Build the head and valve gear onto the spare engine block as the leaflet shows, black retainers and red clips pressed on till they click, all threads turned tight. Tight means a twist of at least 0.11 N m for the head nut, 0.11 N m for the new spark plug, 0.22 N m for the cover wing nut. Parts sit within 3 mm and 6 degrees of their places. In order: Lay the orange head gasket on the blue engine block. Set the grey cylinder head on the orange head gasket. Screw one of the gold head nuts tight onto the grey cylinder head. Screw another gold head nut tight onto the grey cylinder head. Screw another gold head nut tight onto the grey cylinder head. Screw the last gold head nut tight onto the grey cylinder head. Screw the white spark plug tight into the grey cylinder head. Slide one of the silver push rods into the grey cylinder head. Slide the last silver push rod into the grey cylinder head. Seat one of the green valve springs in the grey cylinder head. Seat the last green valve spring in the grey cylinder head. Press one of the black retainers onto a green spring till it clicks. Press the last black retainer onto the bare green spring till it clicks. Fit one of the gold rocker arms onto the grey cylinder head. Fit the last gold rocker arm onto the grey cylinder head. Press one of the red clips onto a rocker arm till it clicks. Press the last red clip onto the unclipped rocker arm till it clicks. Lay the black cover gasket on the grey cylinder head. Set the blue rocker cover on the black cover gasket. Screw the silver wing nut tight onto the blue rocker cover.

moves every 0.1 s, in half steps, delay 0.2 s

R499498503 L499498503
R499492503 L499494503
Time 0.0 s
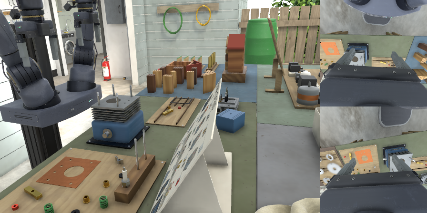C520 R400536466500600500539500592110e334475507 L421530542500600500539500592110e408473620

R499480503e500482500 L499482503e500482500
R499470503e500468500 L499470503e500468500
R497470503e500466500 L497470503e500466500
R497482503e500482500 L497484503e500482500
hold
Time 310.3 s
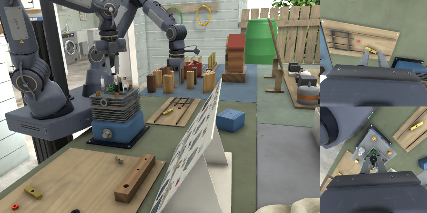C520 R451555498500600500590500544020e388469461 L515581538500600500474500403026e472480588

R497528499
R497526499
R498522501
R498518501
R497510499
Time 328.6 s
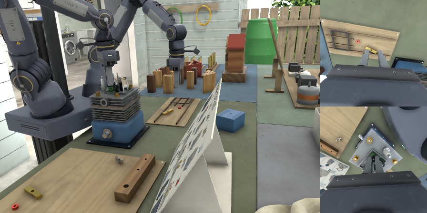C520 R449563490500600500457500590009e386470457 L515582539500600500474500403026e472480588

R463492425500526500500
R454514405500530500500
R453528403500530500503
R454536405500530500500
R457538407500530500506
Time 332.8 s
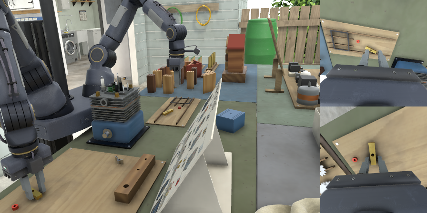C520 R409615399500600500558500581025e388487429 L515581538500600500474500403026e472480588

R501498502500500500475
hold
R498498501
hold
hold
hold
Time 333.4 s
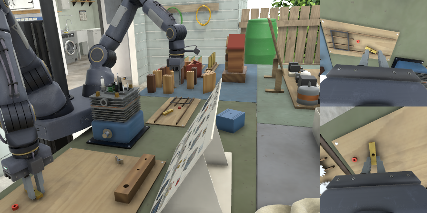C520 R409616399500600500558500581015e388487429 L515581538500600500474500403026e472480588

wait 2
R503476505
R506454513
R519436535500496500500e477460546
R532432560500494500500
R543430575500492500500
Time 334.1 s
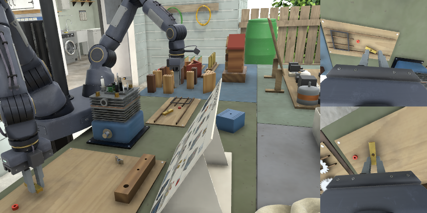C520 R410608402500600500557500582015e385482434 L515581538500600500474500403026e472480588

R546432580500492500500
R544434581500492500500
R544434581502492499500
R547436582502492499500
R548436584503492501500
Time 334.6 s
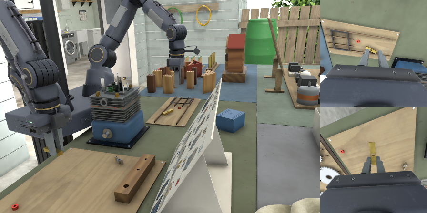C520 R422590422500600499551501586015e378473450 L515581538500600500474500403026e472480588

R547438582501492502500
R548436584500492500500
R548438584502492499500
R548438586502492499500
R549438583502492499500
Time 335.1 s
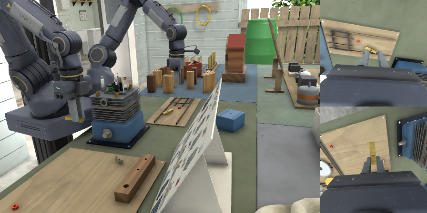C520 R434574443500600499545501589015e371470456 L515581538500600500474500403026e472480588

R550438585502492499500
R550440585502494499500
R548444584500494500500
R548444586500492500500
R548446586502492499500
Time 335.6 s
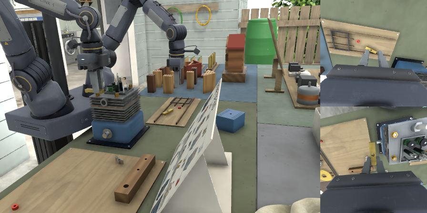C520 R447558465500600499539501592015e375470457 L515581538500600500474500403026e472480588

R548448586502492499500
R544458581500492500500
R531490556
R512520525
R501522506
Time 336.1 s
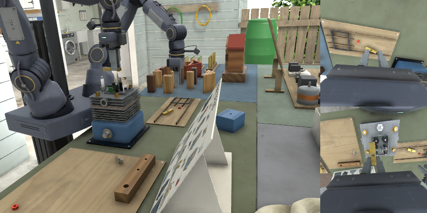C520 R459548485500600499533501594015e388470459 L516581539500600500474500403026e472480588

R497510499
hold
hold
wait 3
R497498499
hold
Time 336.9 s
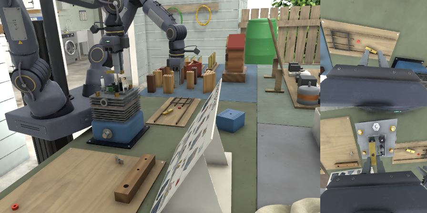C520 R459551486500600500533500594015e389470459 L515581538500600500474500403026e472480588

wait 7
R497512499
R497524499
R498526501
R498524501
R498524501
R497526499
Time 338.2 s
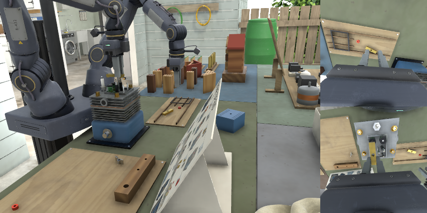C520 R459556486500600500533500594015e391470459 L515581538500600500474500403026e472480588

R498524501
R498522501
hold
R497504499
hold
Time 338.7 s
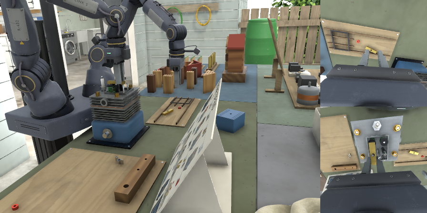C520 R459562486500600500533500594015e394471459 L515581538500600500474500403026e472480588

hold
R497498499500500500510
R497498499500500500506
hold
R498500501
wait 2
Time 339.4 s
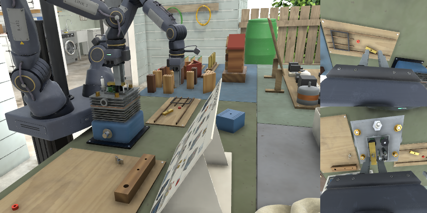C520 R459562486500600500533500594021e394471459 L515581538500600500474500403026e472480588

R497490495 L496502502500496500500
R495472485500498500500 L494508505500486500500
R492470460 L490514507500476500500
R487488424500496500500 L486520509499468498500
R483506397500494500500 L485524511500462500500
R482514389500492500500 L485526511500460500500
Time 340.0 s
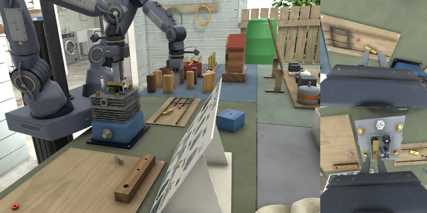C520 R459558480500600500532500595021e388470457 L514584539500600500486500401026e471480587

R485520390500494500503 L485526511500460500500
R484522395500494500500 L485524511500462500500
R484526393500494500500 L486526513500460500500
R484528393499494498500 L486526513500460500500
R484532395497494499504 L486526513500462500500
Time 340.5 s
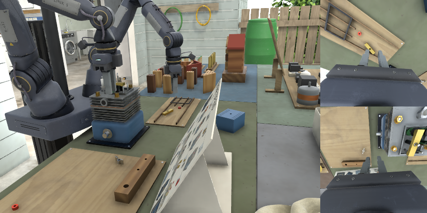C520 R455563452500600501526500596021e384472453 L511591542500600500521500402026e472480586

R484534399498494501500 L485524511500462500500
R484540399500494500500 L485526511500460500500
R486546403500494500500 L488526512500460500500
R487550420497494499500 L488526512500462500500
R491548447497496499500 L487526510502462499500
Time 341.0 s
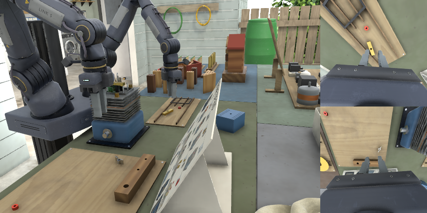C520 R452572425500600501521499598025e388475446 L508598545500600500554500416026e473481584

R495534474 L489524510502466499500
R498516490 L493520508499472498500
L495514504499482498500
L495510503500492500500
R498500501500498500500 L498506501
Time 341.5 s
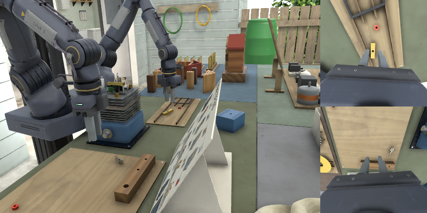C520 R450581414500600500519500598025e392478442 L506604547500600500577500436026e475481581

R498500501 L499504503
hold
L498502501
hold
hold
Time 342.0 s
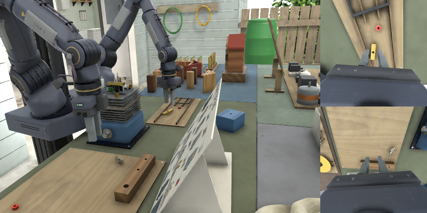C520 R450581414500600500518500598025e392478442 L505606548500600500578500437026e476482580

hold
hold
hold
R499498503
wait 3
L499518503
L499538503
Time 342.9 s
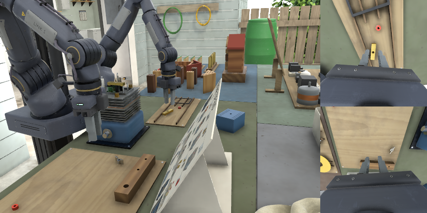C520 R451581415500600500518500598025e392478442 L505606547500600500578500437026e476482580

L499544503
L498538501
L498524501
L498510501
hold
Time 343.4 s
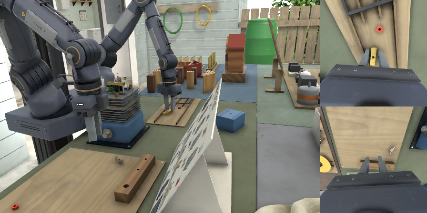C520 R451581415500600500518500598025e392478442 L505615548500600500578500437026e482487576

hold
L498500501500500500474
hold
hold
hold
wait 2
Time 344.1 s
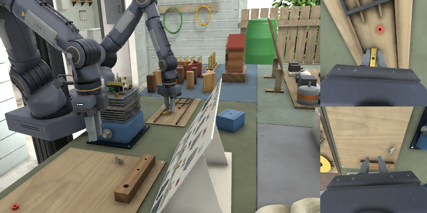C520 R451581415500600500518500598025e392478442 L505616548500600500578500437015e482487575

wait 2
L497478499500502500500
L493456494500506500500
L482438480500518500500
L468430464500528500500
L458426453500534500500
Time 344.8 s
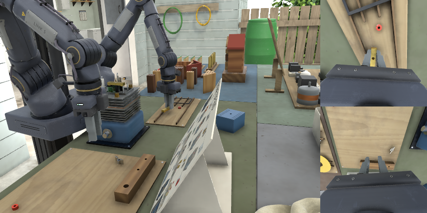C520 R451581415500600500518500598025e392478442 L504608546500600500574500433015e477483578

L454424449500536500500
L456428448498538501500
L454426444498538501500
L452428445500538500500
L452430445500536500500
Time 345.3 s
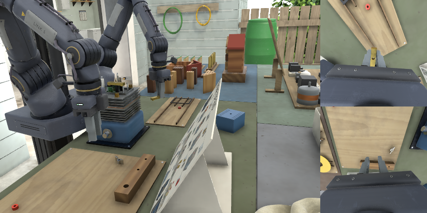C520 R450581415500600500518500598025e392478442 L493589532500600500548500412015e466476582

L452430445501536502500
L453432447501536502500
L452432445500538500500
L450432444498538501500
L450434444498536501500
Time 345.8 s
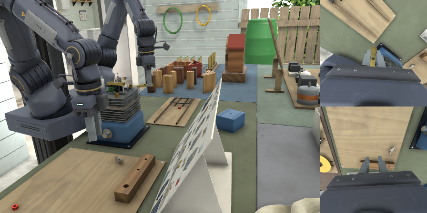C520 R451581415500600500518500598025e392478442 L481571517501600500516500401015e459473582

L449432442500536500500
L451434441500538500500
L450436439501538502500
L449440442501536502500
L451452448500532500500e499500461
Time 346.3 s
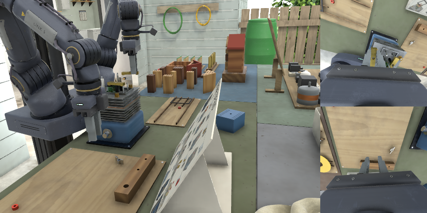C520 R450581415500600500518500598025e392478442 L468554502500600500483500402015e459472576

L469486466498520501500
L484518485498510501500
L497524499
hold
hold
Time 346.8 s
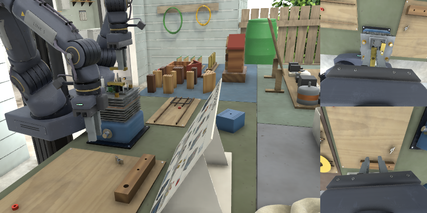C520 R450581415500600500518500598025e392478442 L462551494500600500467500406015e460473570

hold
R499498503
hold
hold
hold
L500498504
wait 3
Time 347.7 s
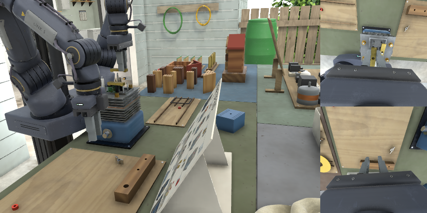C520 R450581415500600500518500598025e392478442 L462551494500600500467500406015e460472570

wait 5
L498512501
L498524501
L500528500
L499524503
L499524503
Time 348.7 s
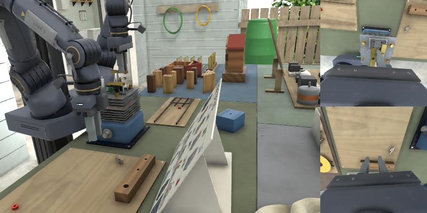C520 R450581415500600500518500598025e392478442 L462554494500600500467500406015e461473569

L499524503
L499524503
L499522503
hold
hold
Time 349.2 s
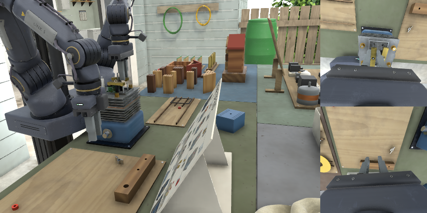C520 R450581415500600500518500598025e392478442 L462561494500600500467500406015e462474567

hold
L497500503500500500510
L499500503500500500506
hold
hold
hold
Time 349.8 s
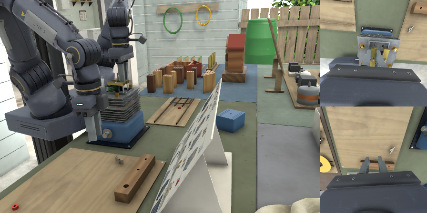C520 R450581415500600500518500598025e392478442 L462562494500600500467500406015e462474567

hold
L500488504500498500500
L505468511500494500500
L522466527500484500500
L544484552499472498500
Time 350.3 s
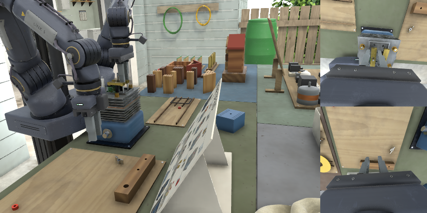C520 R450581415500600500518500598025e392478442 L462561494500600500468500405021e462473568

L560508572500462500500
L562522577500460500500
L561528575500462500500
L561532575502462499500
L562536573502460499500
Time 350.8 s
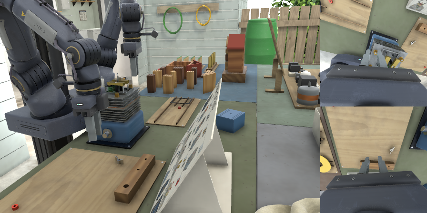C520 R451581415500600500518500598025e392478442 L475561509500600500495500400021e458472581

L561540571500460500500
L560542572500460500503
L558544572499460498500
L556546569501462497500
L559548570502462499500
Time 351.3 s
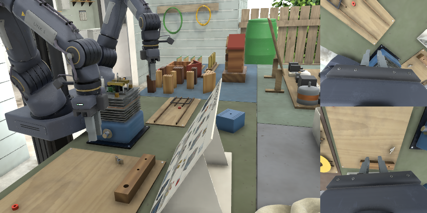C520 R451581415500600500518500598025e392478442 L491571527499600500531500405021e458472587

L558550568500460500500
L554552565499460498500
L552556564499462498500
L552558560500462500500
L549564559502462499500
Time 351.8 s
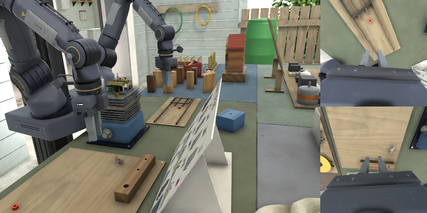C520 R451581415500600500518500598025e392478442 L506584545500600500562500422024e464476588

L545568554502462499500
L534568544499464498500
L522560527499472498500
L509540514502482499500
L503520505
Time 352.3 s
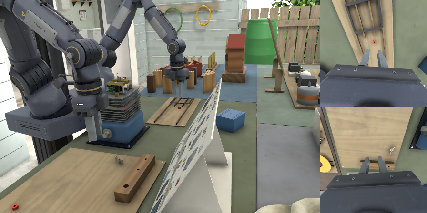C520 R451581415500600500518500598025e392478442 L517602558500600499584500446024e476483586

L500508500
L498504501499500498500
L498502501
L498500501
hold
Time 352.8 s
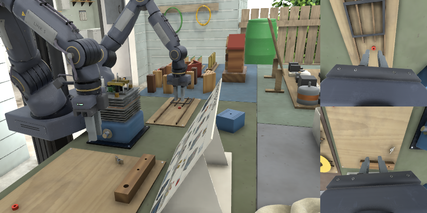C520 R451581415500600500518500598025e392478442 L518607559500600500587500451024e479485584

hold
hold
hold
L497498499
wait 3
L498518501
L497538499
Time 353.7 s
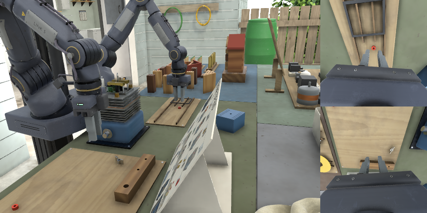C520 R451581415500600500518500598025e392478442 L518607559500600500587500451024e479485584

L497546499
L498536501
L498524501
L498510501
hold
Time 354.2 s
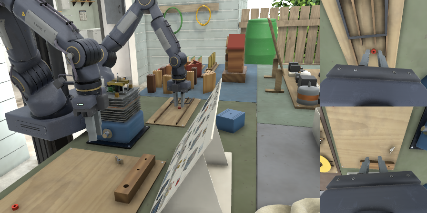C520 R451581415500600500518500598025e392478442 L518615559500600500587500451024e485490581

hold
L498500501500500500476
hold
hold
hold
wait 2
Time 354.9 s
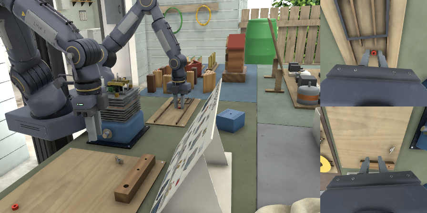C520 R451581415500600500518500598025e392478442 L518616559500600500587500451015e485490581

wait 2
L497476497
L490454492
L472434473500498500500
L455426455500496500500
L444422440500494500500
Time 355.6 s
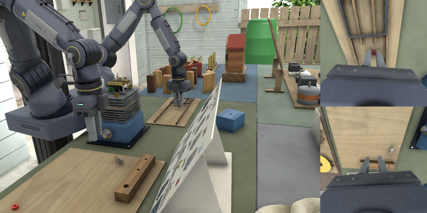C520 R451581415500600500518500598025e392478442 L516611558500600500587500451014e479485582

L438426438
L436428437498494501500
L437430439499494503500
L437430435501494502500
L437428435500496500500
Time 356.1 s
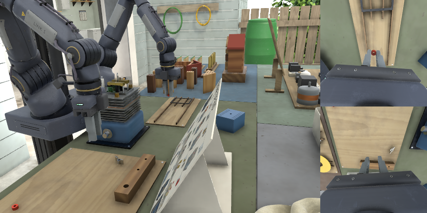C520 R450581415500600500518500598025e392478442 L502591542501600500590499456014e464475582

L434430434500496500500
L435432435498494501500
L436432433499494503500
L435432435501494502500
L434434434500496500500
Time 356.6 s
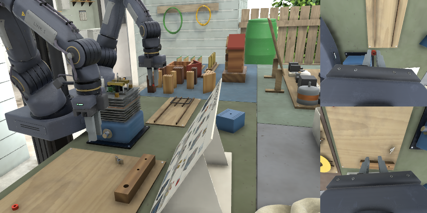C520 R450581415500600500518500598025e392478442 L485573524501600500592499460014e454471582

L434436434500496500500
L434436434498494501500
L435438435
L434442434500496500500
L438454438501496502500e492498453
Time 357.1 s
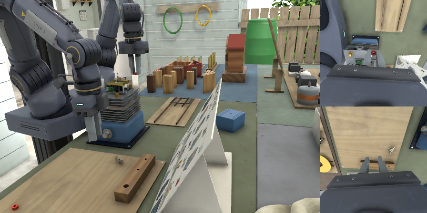C520 R451581415500600500518500598025e392478442 L469556507501600500593499464014e451469577

L457488458
L478518481498498501500
L494522496
hold
hold
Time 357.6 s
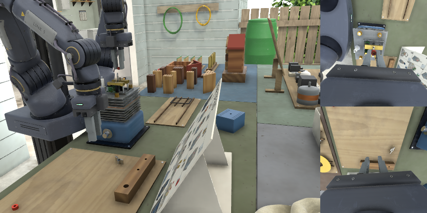C520 R450581415500600500518500598025e392478442 L458552495500600500594500467014e450469570

hold
L499500503
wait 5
L499510503
L499520503
L499524503
L499522503
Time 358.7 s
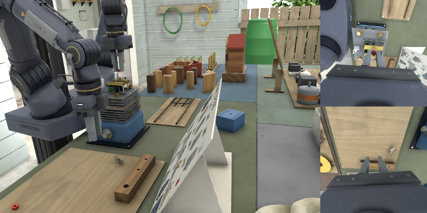C520 R450581415500600500518500598025e392478442 L458553495500600500594500467014e451469569

L499518503
L499516503
hold
hold
hold
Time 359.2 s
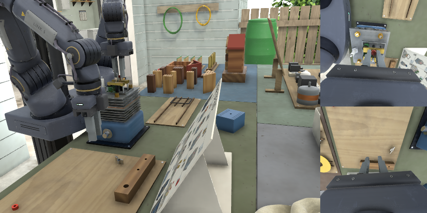C520 R450581415500600500518500598025e392478442 L458559495500600500594500467014e452470567

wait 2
L499500503500500500510
L499500503500500500506
hold
L499498503
L499494503
L499488503
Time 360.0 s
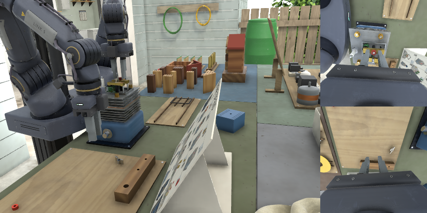C520 R450581415500600500518500598025e392478442 L458559495500600500594500467020e452470567

L499486503500500500489
hold
hold
hold
L499504503
